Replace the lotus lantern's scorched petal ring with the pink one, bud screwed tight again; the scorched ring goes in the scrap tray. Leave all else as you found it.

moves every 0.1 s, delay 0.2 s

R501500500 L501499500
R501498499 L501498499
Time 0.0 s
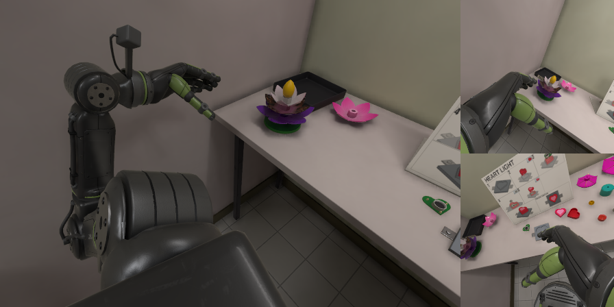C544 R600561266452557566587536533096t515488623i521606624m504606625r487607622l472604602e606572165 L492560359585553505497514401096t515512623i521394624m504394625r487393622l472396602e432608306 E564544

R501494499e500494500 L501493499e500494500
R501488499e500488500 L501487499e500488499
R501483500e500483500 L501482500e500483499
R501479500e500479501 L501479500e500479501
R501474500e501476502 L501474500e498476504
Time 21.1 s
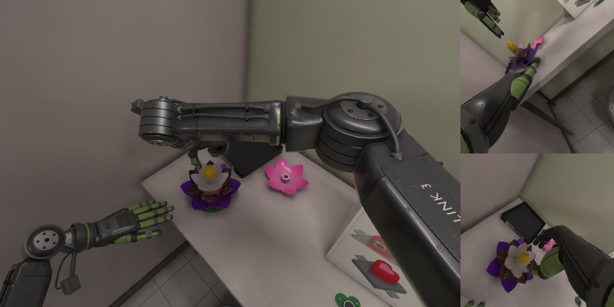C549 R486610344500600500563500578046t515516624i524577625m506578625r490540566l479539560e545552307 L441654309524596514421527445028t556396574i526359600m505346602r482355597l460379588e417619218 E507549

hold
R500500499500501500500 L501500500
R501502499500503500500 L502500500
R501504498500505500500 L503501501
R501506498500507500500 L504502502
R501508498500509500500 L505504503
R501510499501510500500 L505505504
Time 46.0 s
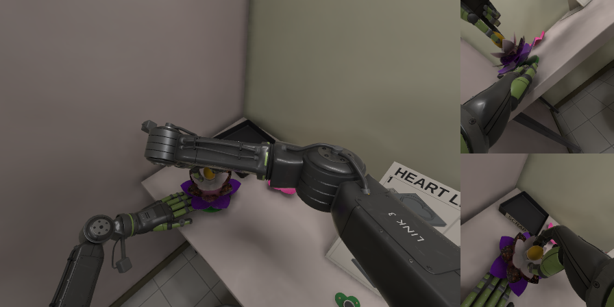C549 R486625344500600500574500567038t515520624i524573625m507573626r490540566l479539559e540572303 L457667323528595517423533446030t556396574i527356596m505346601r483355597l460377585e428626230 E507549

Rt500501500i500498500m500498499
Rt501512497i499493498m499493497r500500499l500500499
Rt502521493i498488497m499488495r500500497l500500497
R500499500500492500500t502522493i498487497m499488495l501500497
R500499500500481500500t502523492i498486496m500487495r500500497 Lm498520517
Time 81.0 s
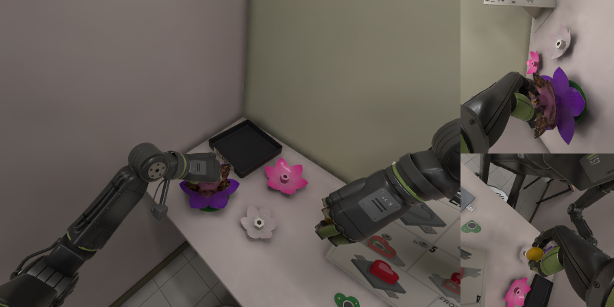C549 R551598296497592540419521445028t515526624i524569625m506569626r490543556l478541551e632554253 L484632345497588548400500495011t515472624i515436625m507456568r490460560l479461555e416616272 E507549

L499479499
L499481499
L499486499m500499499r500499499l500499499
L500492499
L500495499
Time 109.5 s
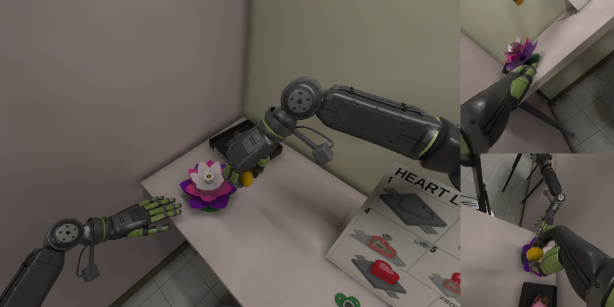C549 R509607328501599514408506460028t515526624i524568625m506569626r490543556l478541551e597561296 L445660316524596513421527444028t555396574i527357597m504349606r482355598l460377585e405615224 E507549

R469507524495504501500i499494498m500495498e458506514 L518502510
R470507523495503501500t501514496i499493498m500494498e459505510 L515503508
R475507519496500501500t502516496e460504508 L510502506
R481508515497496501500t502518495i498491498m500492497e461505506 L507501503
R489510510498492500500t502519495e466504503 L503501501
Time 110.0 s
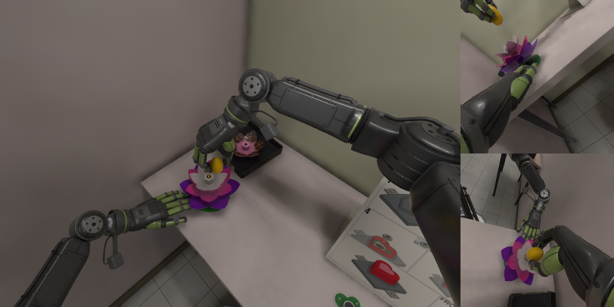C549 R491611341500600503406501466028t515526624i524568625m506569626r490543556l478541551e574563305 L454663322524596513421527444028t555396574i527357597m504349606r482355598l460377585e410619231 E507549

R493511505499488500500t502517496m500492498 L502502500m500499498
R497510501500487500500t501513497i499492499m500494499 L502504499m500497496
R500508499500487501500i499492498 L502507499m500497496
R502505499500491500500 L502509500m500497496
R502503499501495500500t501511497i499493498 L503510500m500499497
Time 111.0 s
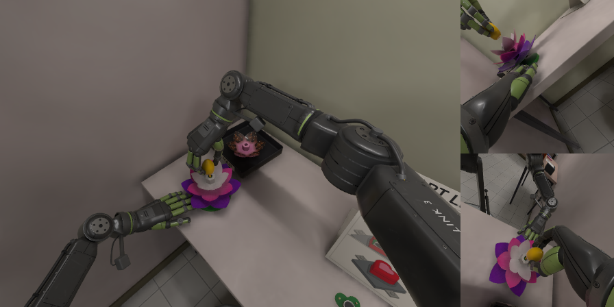C549 R486619345500600500418500443028t515525624i524568625m506568626r490543556l478541551e553566307 L456668324527595516422531445031t555396574i527357597m504343598r482355598l460377585e413621233 E507549

Lm500503501
Lm501503502
Rt501510498i499495499 Li499500500m501504504
Rt501509498 Lm501505506
Lm501505507
R502499499 Lm501506508
R503499499 Lm501506509
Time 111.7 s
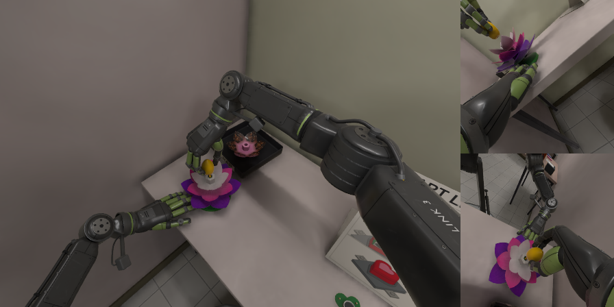C549 R486619345500600500418500443029t515525624i524568625m506569626r490543556l478541551e552566306 L456668324526595516422530445032t555396574i527356596m504342594r482355597l460377585e413621233 E507549

Li499500501m501507509
Lm501507510
Li499501502m501508510r500500501
Lm501508511
hold
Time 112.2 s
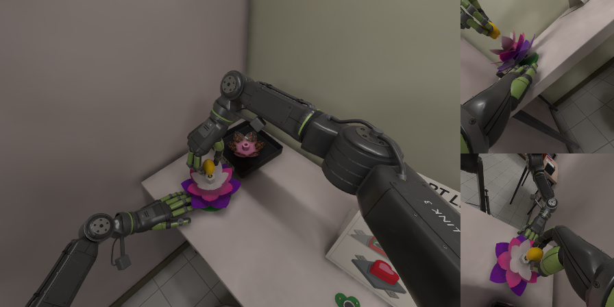C549 R486619345500600500418500443029t515525624i524568625m506569626r490543556l478541551e553566306 L456668324526595516422531445032t555396574i527357597m504342595r482355597l460377585e413621233 E507549

R501500499 Li499500500m501509511r501502502
R502502499 Lm501510512r501503503
R502504500 Li499499499m501511513r500499499
R502504500 Lm501512513
R501504499 Li499500500m501513514
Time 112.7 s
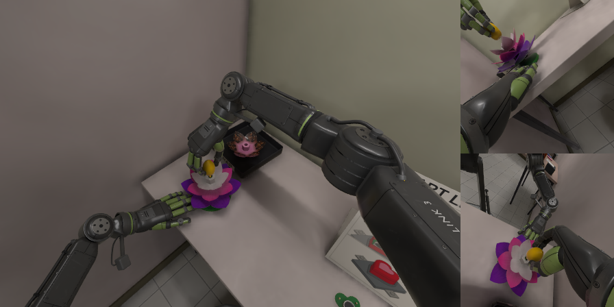C549 R486620345500600500418500443029t515525624i524568625m506569626r490543556l478541551e553566306 L456668324527595516422531445031t555396574i527357598m504343597r483357600l460377585e413621233 E507549

R501504499 Li499501501m501514515
R501504500
R501503500 Li499500499m501515515
R501503500 Li499498498m502515516
R501504499t501511498i499494499 Li499498497m502516516
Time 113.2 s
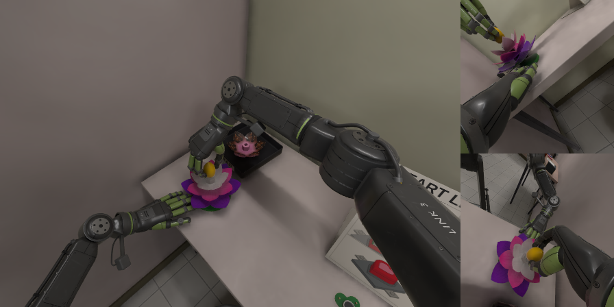C549 R486623345500600500418500443029t515525624i524568625m506569626r490543556l478541551e552568306 L456667324527595517422532446030t555396574i527358599m504344598r482355598l460377585e413621233 E507549

R501505499t501513497i499493498m500495498 Li499497497m502516516
Rt502516496i499492498m500494498 Li500500499
Lm501517516
Rt502518496i499491498m500493499 Li501500500
Rt502519495m500493498 Lm501518517
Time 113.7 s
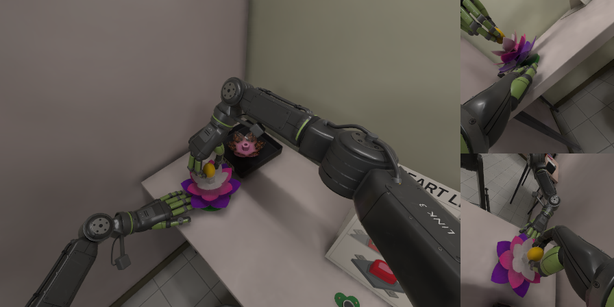C549 R486623345500600500418500443028t515526624i524568625m506568625r490543556l478541551e552568306 L456667325527595517423532445031t555396574i526356596m505345600r482355598l460377585e413621233 E507549

Li500501501
R501503501t501516496 Li500501500
R501501501 Lm501518517
R501499501t501515497i499492498m500494499 Li500500499
R501496500t501512497i499493498m500495499 Lm501519517
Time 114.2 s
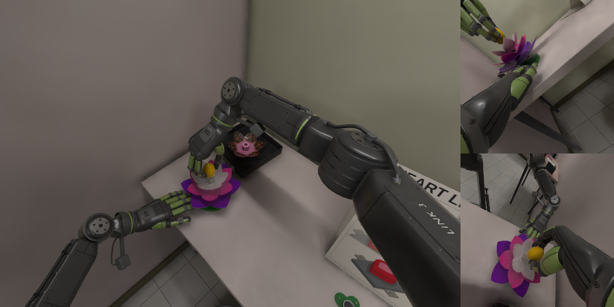C549 R486624346500600500418500443028t515526624i524568625m506568626r490543556l478541551e551568306 L456667325527595517423532445030t555396574i527357597m505345600r482355598l460377585e413621233 E507549

R501495500t501509498i499494499m500496499 Lm500519517
Rt500508499i499495499 Li500500501
R501498499t500507499 Lm500519517
Ri499496499 Lm500519517
Rt501507498m500497499
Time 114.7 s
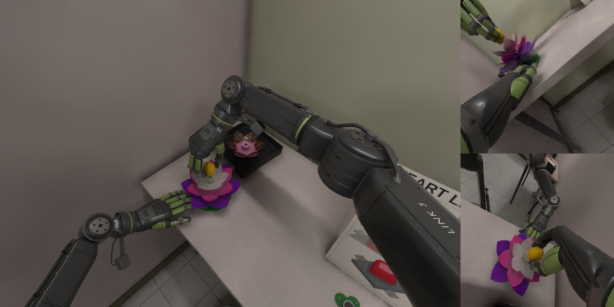C549 R486623346500600500418500443029t515525625i524568625m506569626r490543556l478541551e551568306 L456667324528595517423532445030t555396574i527357596m505346601r482355598l460377585e413621233 E507549

Rt501506498i499497499r500500501
Rt501506499l500500501
Rt501508498i499496499 Lm500520517
Rt501513497i499495499m500495498
Rt501515497i499494499 Lm499520517
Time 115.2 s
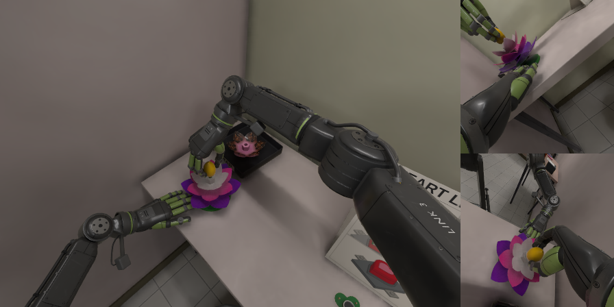C549 R486623346500600500418500443029t515524624i524568625m506568626r490543557l478541552e552568306 L456667324528595517423533446030t555396574i527357597m505346601r482355598l460377585e413621233 E507549

R500499499m500494498r500500499l500500499
Lm499519517
R499500499t501512497i499493498
R500502500t501511497m500494498
R500503500t500509498i499494499m500495499 Lm500520518
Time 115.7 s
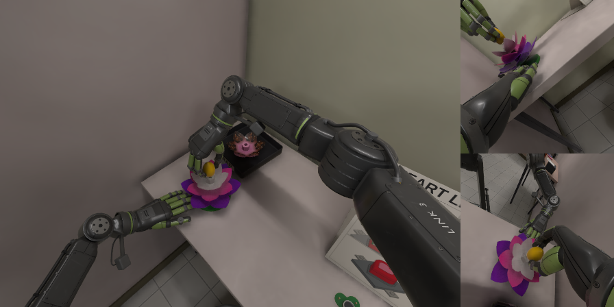C549 R486623346500600500418500443028t515526624i524569625m506569626r490542556l478541551e551568306 L456667324528595517423533446029t555396574i527357597m504346601r482355598l460377585e413621233 E507549

R501503499
R501503499t501511498
R501503499
Rt501510498
R500501500
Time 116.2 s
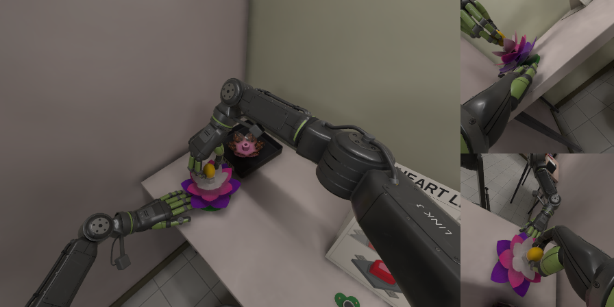C549 R486624346500600500418500443029t515525625i524568625m506568626r490542556l478541551e551569306 L456667324528595517423533446029t555396574i527357597m504346602r482355598l460377585e413621233 E507549

hold
hold
R501501500500511500500
R500501500500523500500e534503500
R501501500500535500500t500509498i500496499m500497499 L500507497
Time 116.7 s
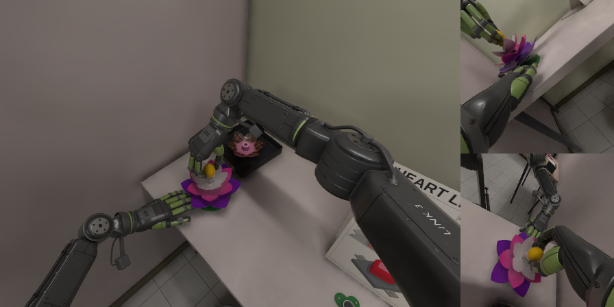C549 R486625346500600500417500444029t515524625i523568625m506568626r490542556l478541551e550569306 L456667325528595517423533446029t555396574i527357597m504346602r482355598l460377585e413621233 E507549

R501501500500543500500m500498499
R501502500501543500500
R500501500501539501500t501512498m500497499e528488498
R500501500500537501500t501514497i499495499m500495499
R501501500500536500500t502516496i499494498e511498498
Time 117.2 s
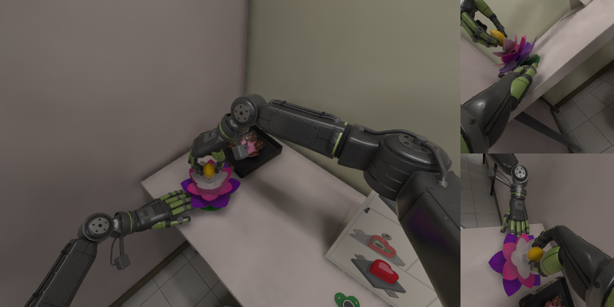C549 R486624346501600500400501509029t515524624i524568625m506568626r490542556l478541551e570569305 L456667325528595517423533446029t555396574i527357597m504346602r482355598l460377585e413621233 E507549

R500501500500535500500t502515496e505517495
R500502500500537500500t502513497e499531492 Lm501521517
R501502500501542500500i499495499e491529494
R501501500501547500500t502516496i499494499m500494498
R500501501501550500500i499493499 Lm501520517
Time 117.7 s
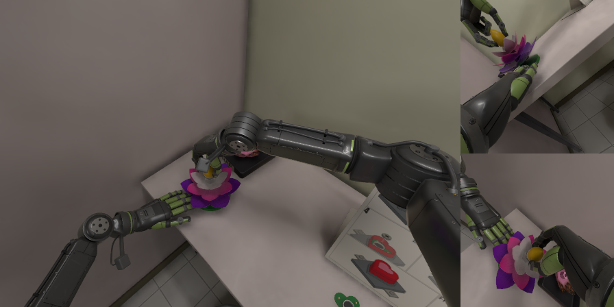C549 R486625346500600499428501570028t514525624i524568625m506568626r490542556l478541551e576572303 L456667325528595517423533446029t555396574i527357597m504347602r482355598l460377585e413621233 E507549

R500501501501552499500 Lm501521517
R501501501501552499500t503515496e458503503
R501501501501552500500t503514497i499494498e456493504 Lm501521518
R501501501501552499500t503513497m500495498e453487503
R502500501500550499500t502510498i499496499m500496499e452485501
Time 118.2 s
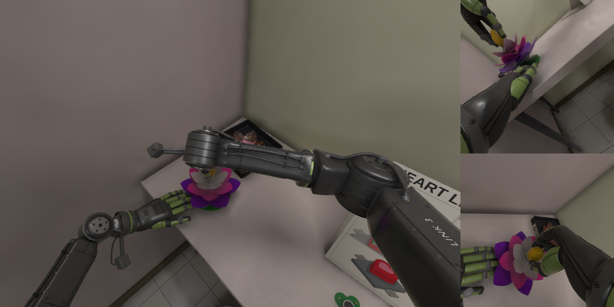C549 R485625346499600500512500599028t514525624i524567625m506568626r490542556l478541551e561579303 L456666325528595517423533446029t555396574i527357597m504347602r482355598l460377585e413621233 E507549

R502500500500541499500t501503500i500499500m500499500e461487498 Lm501520518
R502500500501530499500t500499500i500501500m500501500e470487498
R502500500501516500500t500497500i500503500m500503500
R502499500500504500500t500495500i500505500m500505500 Lm501521518
R501499500500490500500t501493500i500507501m500507500r500499502l501498502
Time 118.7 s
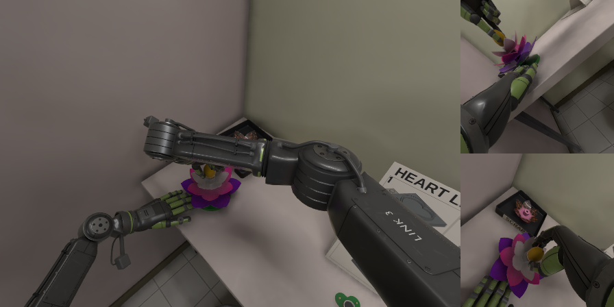C549 R486625346500600500577500564032t514523624i524569625m506570626r490542556l478541551e539571303 L456667325528595517423532446029t555396574i527357597m505346602r482355598l460377585e414621233 E507549

R501498500500478500500t501496500i500505500r500498506l501497503
R501498500500465500500r500500505l501498505
R501498500499455500500r500499503
R501498500499450500500m500500499r500500502l500500503
R501498500500449501500r500500502
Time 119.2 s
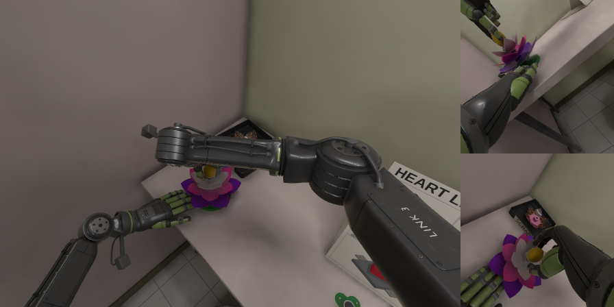C549 R486625346500600500546500589044t515518624i524575625m507576626r490541561l479539555e547571305 L456666325528595517423533446029t555396574i527357597m505347602r482355598l460377585e414621233 E507549

R501499499500449501500r500500502l500500502e543491499
R501499499499450500500r500500502 Lm500520517
R500499500499454501500r500500502l501500502
R500500500499456501500r500500502e520491498
R501500500500460501500
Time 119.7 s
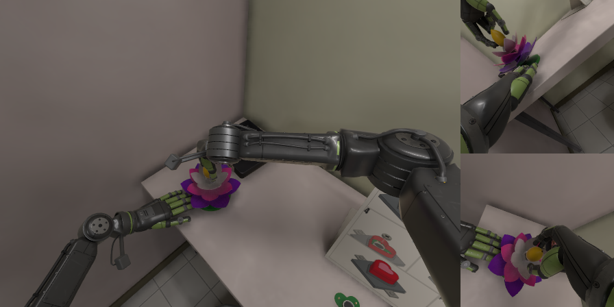C549 R486625346501600500447501585044t515517624i524576625m506576625r490541565l479539559e573566305 L456667325528595517423533446029t555396574i527357597m504347602r482355598l460377585e413621233 E507549

R500499501500464501500r500499501
R500498501499466501500
R500498500499466501500 Lm500520516
R501499499500465501500
R501500499500464500500e483510501
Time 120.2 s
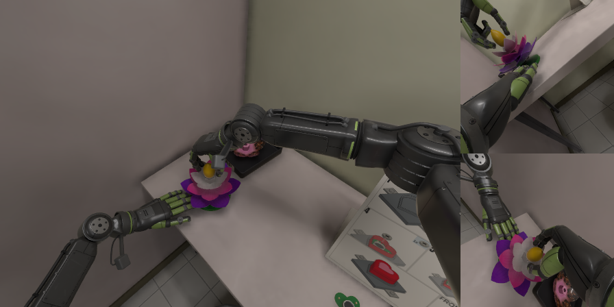C549 R486624346500600499407500538044t515517624i524576625m506576625r490540566l479539559e576563305 L456666325528594517423533446029t555396574i527357597m504347602r482355598l460377585e413621233 E507549

R500500499500460500500
R500499499500455500500t500501500i499499500 Lm501519517
R500499499500458501500t500505500i499496500m500491500e455499503
R500498499500467501500
R501498500501480500500t500505500i500496500m500496500 Lm500520518
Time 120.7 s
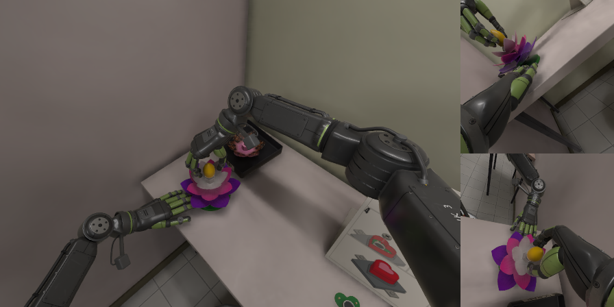C549 R486624346500600499406500465043t515518624i524575625m506576625r490540566l479539559e563569306 L456666325528595517423532446029t555396574i527357597m504347602r482355598l460377585e413621233 E507549

R502499499501491500500t500504500i500496500m500497500
Rt500499500i500496500
Rt500501500i500499500m500501500
Rt502517496i499494499m499493498r500500498l500501499
Rt503531491i499488497m499487495r500500497l500500497
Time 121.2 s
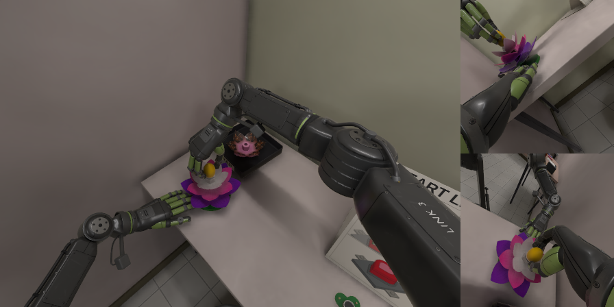C549 R486624346499600500418500443032t515522625i523569625m506569625r490540566l479539559e551567306 L456666324528595517423532446029t555396574i527357597m504347602r482355598l460377585e413621233 E507549

Rt503530489i499487496m499486494
R500500500t502524492i499489497m500488496r500500497l501500497
Rt502523493r500500497
Rt501520494l501501498
Rt501522493r500500497l500500498
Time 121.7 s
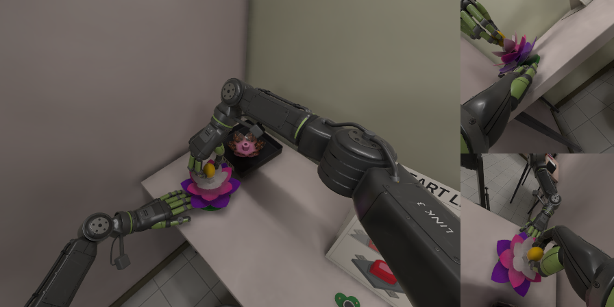C549 R486624346500600500418500443027t515526624i524568625m506568625r490540562l479539556e551567306 L456666324528595517423533446029t555396574i527357597m504347602r482355598l460377585e413621233 E507549

Rt501518495i499492498m500490497l500500498
R501500500500503500500m500491497r500500497l500500498
R501500500500512500500t500519495m500490497l500501498
R501500500500523500500i498491498r499501498
R501500500500535500500i498492498e542500499
R501500500500543500500t501518495m499491497l500501499
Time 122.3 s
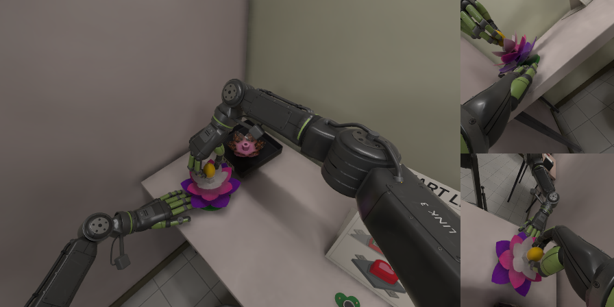C549 R486624346500600500414500449028t515525624i524568625m506568625r491540558l479540553e554568306 L456666325528595517423533446029t555396574i527357597m504346602r482355598l460377585e413621233 E507549

R501500501500543500500r500501499 Lm501521517
R501500501500538500500m500491497l500501499
R501500501500535500500i499492498r500502499e516480500
R501500501500534500500t501519495m500490497e510485500 Lm501520517
R501501501500534500500e504502499 Lm501521518
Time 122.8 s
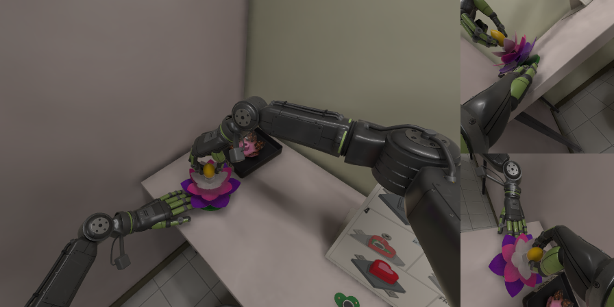C549 R486624346500600500402500518028t515525624i523568625m506568625r490541557l478541551e573565306 L456667325528595517423533446029t555396574i527357597m504347602r482355598l460377585e413621233 E507549

R501501501500535500500
R501500501500538500500
R501500501501541500500 Lm501521518
R501501501501544500500 Lm501520518
R501500501500548500500
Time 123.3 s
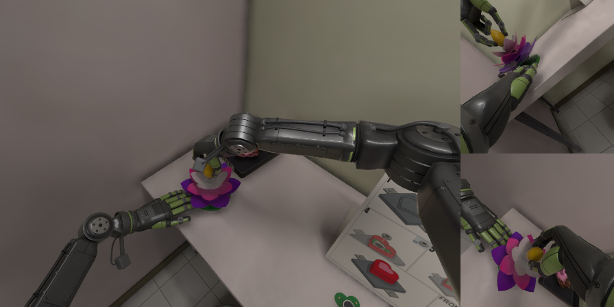C549 R486624346500600499432500574028t515525624i524567625m506567625r490543556l478542551e575563305 L456667325528595517423532446029t555396574i527357597m504347602r482355598l460377585e413621233 E507549

R501500501500552499500
R501500501500551499500e455508501
R501500501500551499500t500518495i499493498m500492497
R502500501500551499500
R502500500500545499500t501509499i500497500m500496499e456506493
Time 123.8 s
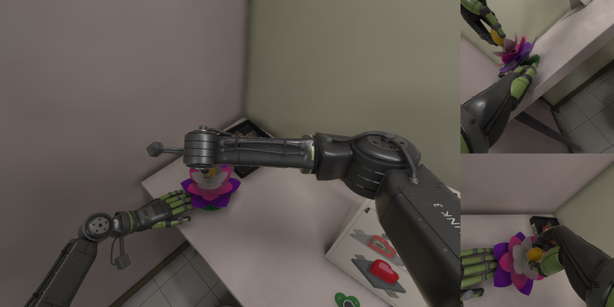C549 R486624346499600500524500597028t515524624i524567625m506567625r490543556l478542551e553570306 L456667325527595517423532446029t555396574i527357597m504346602r482355598l460377585e413621233 E507549

R502500499500535499500t501500500i500501500m500501500
R502500499500521500500t501498500i500503500m500502500 Lm500521517
R501500499500508500500t501496500i500505500m500504500
R501500499500495500500t501494500i500507500m500507500r500499502l500499502
R500499500500483500500r500499504l500499503
